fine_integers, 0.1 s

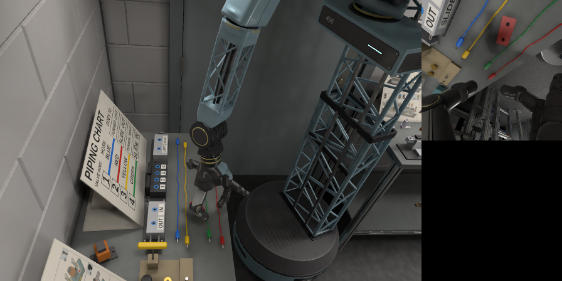R 654 220 108, -2 33 -94, -92 -37 -11, 44, tips 0 -41 166, 30 123 158, 0 26 160, -30 123 158. Camera 958 721 955, -34 -65 -68, -92 38 9
65381,21985,10756,-23815,15819,2934,4404,0,-4090,16627,3034,12316,15846,0,2645,16002,-3034,12315,15846

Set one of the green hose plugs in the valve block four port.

66394,23360,9756,-21257,18352,3307,3173,0,-3090,15827,3034,12492,15715,0,2213,16009,-3034,12491,15716
